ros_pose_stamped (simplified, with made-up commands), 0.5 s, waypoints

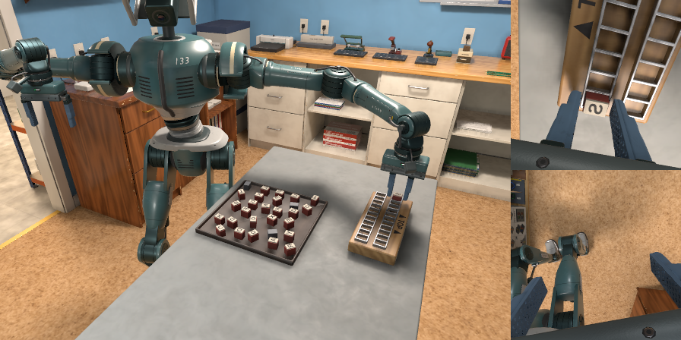R 271 -310 1076, 0 0 -100, 0 -100 0, 110. L 344 704 920, -2 1 -100, -40 -92 0, 32. Base. Camera 1225 388 1488, -86 -8 -50, -9 100 -1
right_pose: {position: {x: 0.2706, y: -0.3096, z: 1.0758}, orientation: {x: -1.000, y: 0.000, z: 0.000, w: 0.000}}
right_gripper: {position: 0.1100}
left_pose: {position: {x: 0.3444, y: 0.7044, z: 0.9203}, orientation: {x: -0.979, y: 0.205, z: 0.009, w: 0.001}}
left_gripper: {position: 0.0319}
base: {forward: 0.0000, left: 0.0000, turn_left: 0.000}

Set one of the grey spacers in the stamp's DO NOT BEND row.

right_pose: {position: {x: 0.2709, y: -0.3099, z: 1.0754}, orientation: {x: -1.000, y: 0.000, z: 0.000, w: 0.000}}
left_pose: {position: {x: 0.3444, y: 0.6936, z: 0.9447}, orientation: {x: -0.979, y: 0.204, z: 0.009, w: 0.001}}
base: {forward: -0.0001, left: 0.0000, turn_left: 0.000}
